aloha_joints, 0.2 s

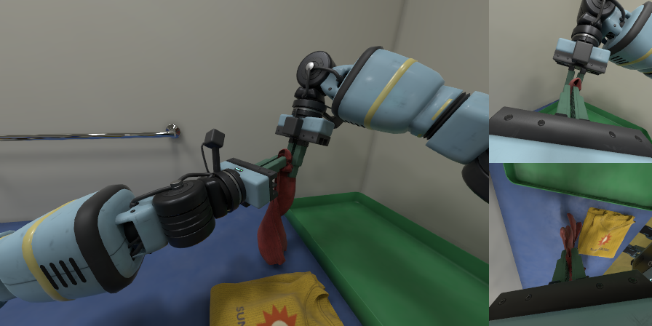R joints 156 22 -94 52 -58 107 101, 622 -168 233, -8 25 -96, -90 -44 -3, 6. L joints 128 19 -79 103 7 -28 -99, 603 -132 263, 56 -82 14, -82 -57 0, 4. Torso joints 213. Base. Head -8 18. Camera 266 -13 374, 94 -13 -31, -14 -99 0
[2.240, 0.337, -1.372, 1.792, 0.118, -0.485, -1.732, 0.04, 2.724, 0.378, -1.634, 0.899, -1.011, 1.862, 1.761, 0.06, 0.213, 0.000, 0.000, 0.000, -0.140, 0.315]

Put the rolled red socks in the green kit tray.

[2.239, 0.337, -1.371, 1.792, 0.118, -0.485, -1.731, 0.00, 2.724, 0.377, -1.634, 0.899, -1.011, 1.862, 1.761, 0.05, 0.213, 0.000, 0.000, 0.000, -0.140, 0.315]
